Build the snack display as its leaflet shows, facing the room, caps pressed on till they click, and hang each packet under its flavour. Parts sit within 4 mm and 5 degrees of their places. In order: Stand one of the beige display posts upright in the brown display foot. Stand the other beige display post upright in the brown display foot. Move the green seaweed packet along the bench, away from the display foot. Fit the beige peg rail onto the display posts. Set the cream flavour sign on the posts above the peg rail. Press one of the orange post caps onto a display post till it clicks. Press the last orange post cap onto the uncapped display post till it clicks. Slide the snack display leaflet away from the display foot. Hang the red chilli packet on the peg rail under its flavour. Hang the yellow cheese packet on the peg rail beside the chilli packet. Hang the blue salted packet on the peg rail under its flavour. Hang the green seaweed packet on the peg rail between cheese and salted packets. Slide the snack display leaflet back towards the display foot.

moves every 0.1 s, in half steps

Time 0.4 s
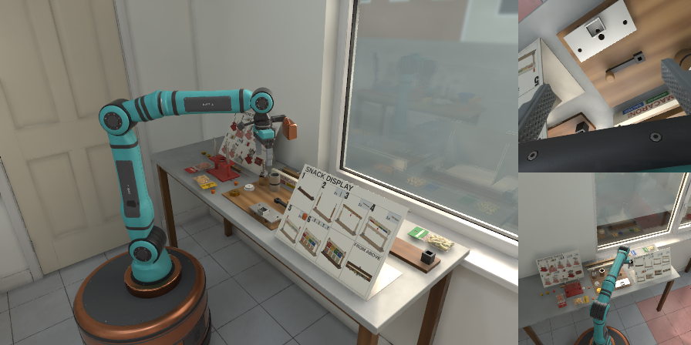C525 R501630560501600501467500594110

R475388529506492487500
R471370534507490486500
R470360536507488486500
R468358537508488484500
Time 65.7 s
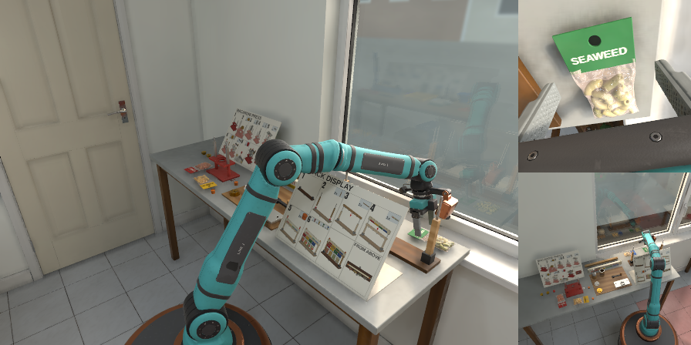C525 R650687516517597481575500566098

R500536494498502499500
R501532496
R500520497
R500510497500500500500
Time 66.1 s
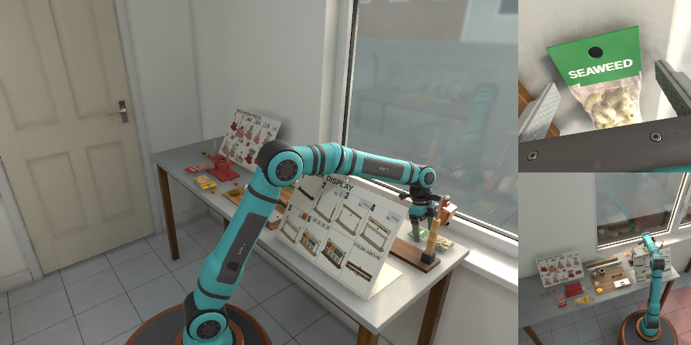C525 R650693515517597480576500565098

R498502499
hold
hold
R500496500500500500469
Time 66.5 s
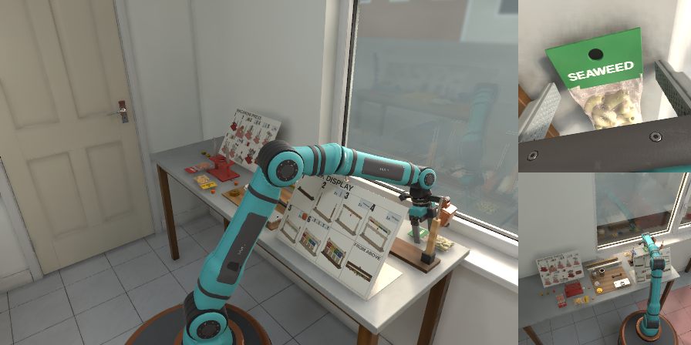C525 R650694515517597480576500565098

hold
hold
R497498500
hold
R497498500500500500493
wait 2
R497492500
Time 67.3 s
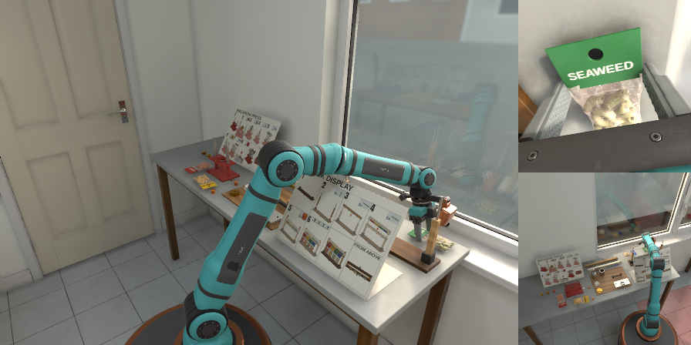C525 R650694515517597480576501565073

R493466508501498498500
R483432520501494496500
R462400547502482494500
R441382570504470493500
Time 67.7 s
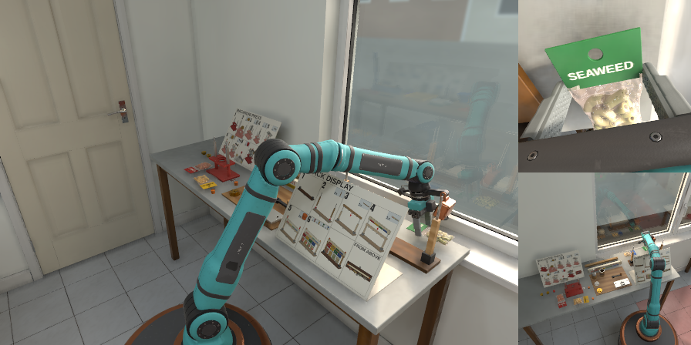C525 R648686517518596481574499568073

R422378591504460490500
R410384603504458490500
R401390609505456488500
R395398610506458488500
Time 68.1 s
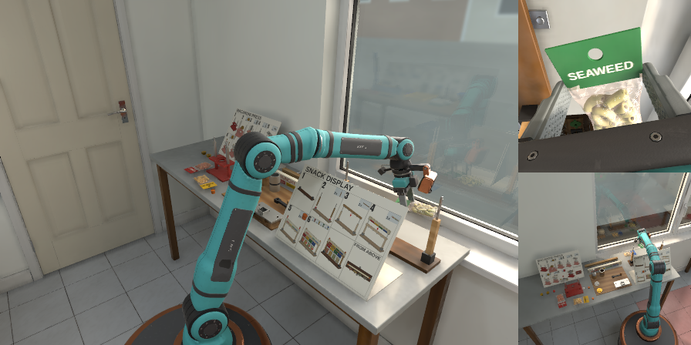C525 R636668533527595488557494582073

R391404609505458489500
R385410612505458490500
R383414612506458490500
R378420613506458489500
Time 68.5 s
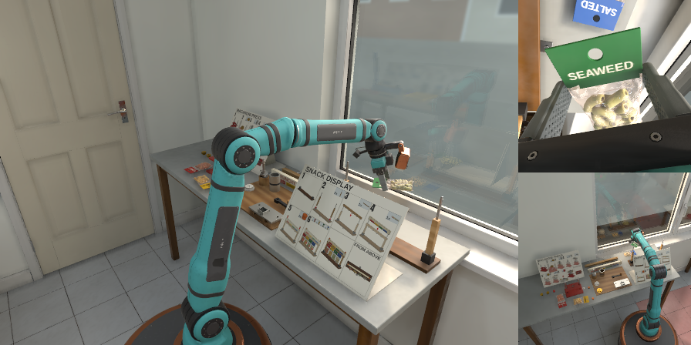C525 R618653550535594497536490593073

R374426613505458490500
R370432613505458490500
R368436613506458492500
R365440612507458493500
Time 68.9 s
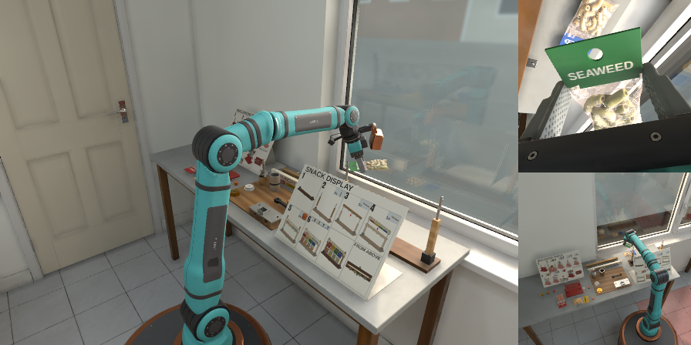C525 R599642568540591507513486598073

R362444612505458493500
R360448611506458494500
R358454610504460494500
R357458610504460496500
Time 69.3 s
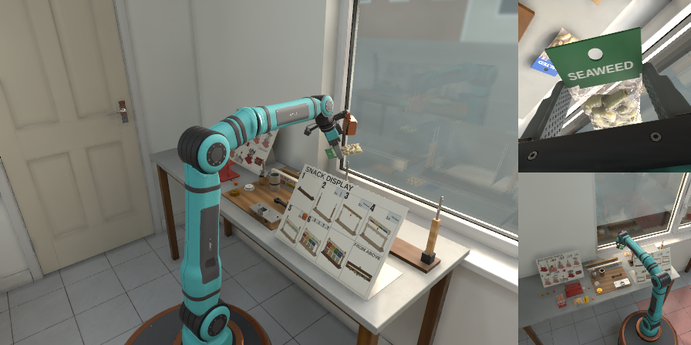C525 R577634586541589518490484598073

R355464610504458496500
R351468611505458497500
R350470609505458497500
R356474601503462497500
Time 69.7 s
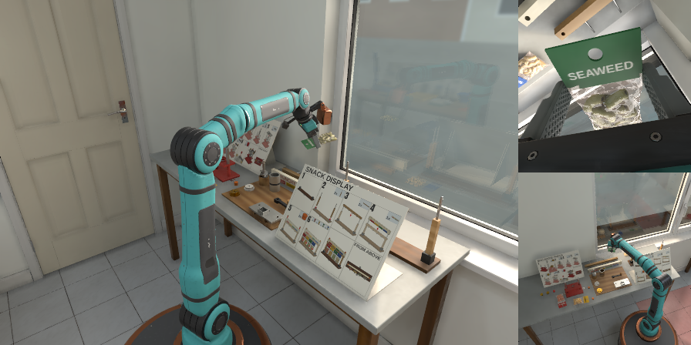C525 R554629604538588528468483593073

R393482574503472499500
R438490542
hold
hold
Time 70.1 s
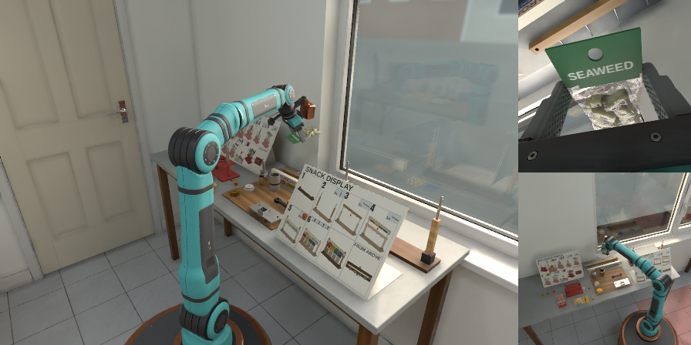C525 R541627613535587534457483589073

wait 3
R499498497
R500498496
hold
R500496496
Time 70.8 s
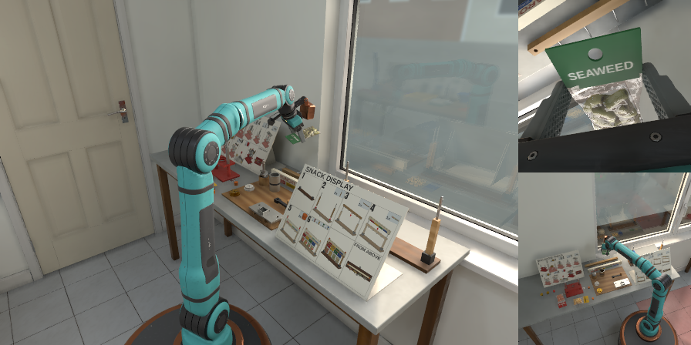C525 R541627613535588534457483589073

hold
hold
R452494530500486500500
R406490561501474498500
R364490589499464497500
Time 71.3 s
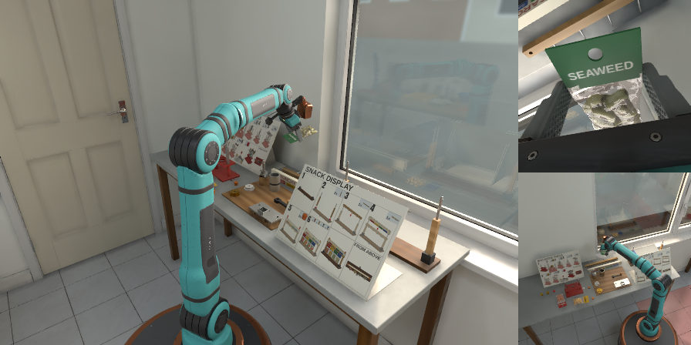C525 R536627617533588535453483586073

R349492597499460497500
R345496599498460499500
R341498599500458500500
R340502598498458499500
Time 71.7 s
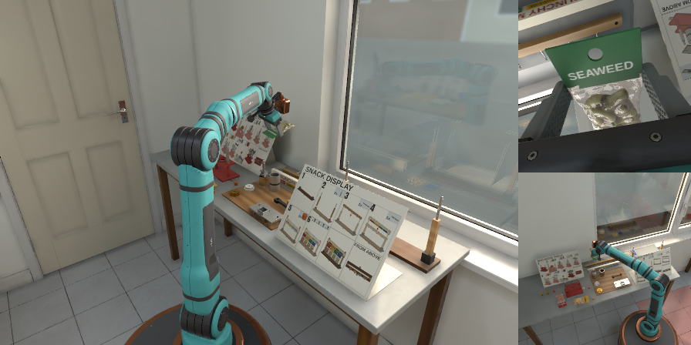C525 R512626633526587541435485575073

R338506598498458499500
R338512597497458500500
R339514593497458500500
R339520593494458499500
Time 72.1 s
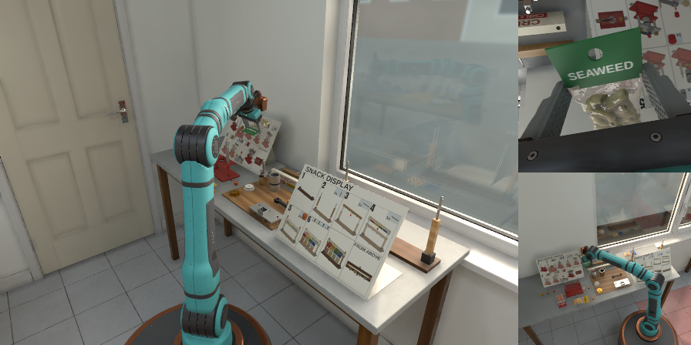C525 R487628648518588544420487558073

R338522591494458499500
R339528590493458497500
R339532589494458497500
R340536587494458496500
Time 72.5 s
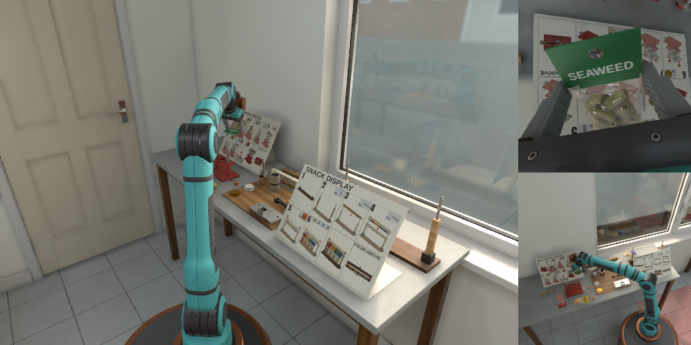C525 R462633663510590543409491539073

R339540587492458497500
R341544584492458496500
R341548582491456497500
R342554580491456496500
